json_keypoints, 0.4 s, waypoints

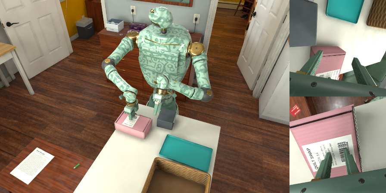R 525 -46 86, 0 -1 -100, -100 2 0, 28. L 493 119 165, 54 0 -84, 84 -1 54, 70. Base. Camera 1351 415 1088, -69 -30 -66, -40 92 -1
{"right": {"points": [525.1, -45.0, 206.4, 549.4, -46.1, 86.5, 501.0, -45.3, 86.4]}, "left": {"points": [428.9, 119.3, 266.7, 531.3, 118.8, 189.6, 455.5, 119.4, 141.3]}, "base": [0.0, 0.0, 0.000]}

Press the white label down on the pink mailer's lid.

{"right": {"points": [523.9, -45.5, 195.8, 547.8, -46.7, 75.7, 499.4, -45.8, 75.8]}, "left": {"points": [465.3, 162.6, 293.9, 551.9, 162.1, 199.5, 468.6, 162.8, 165.8]}, "base": [0.0, 0.1, 0.000]}
